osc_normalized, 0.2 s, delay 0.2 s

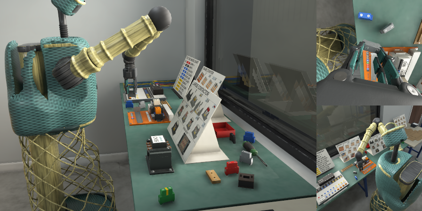R 414 124 141, 0 0 -100, 93 -35 0, 36. Base. Camera 202 -1752 565, 19 94 -27, 98 -21 -3

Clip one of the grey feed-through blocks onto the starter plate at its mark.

[0.000, 0.000, 0.000, 0.000, 0.000, 0.000, 0.54, 0.000, 0.000, -0.101]
